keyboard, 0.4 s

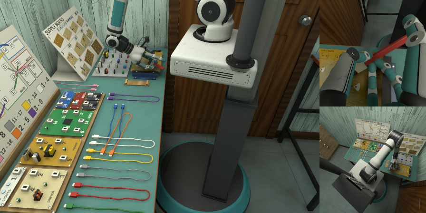R -23 621 1139, 79 60 9, -46 69 -55, 9, tips 0 -14 145, 89 -29 145, 6 10 145, -7 9 145, -89 -29 145. Base. Camera 1461, 1 62 78, 100 -1 0

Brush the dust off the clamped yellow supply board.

> a1 s9 z5
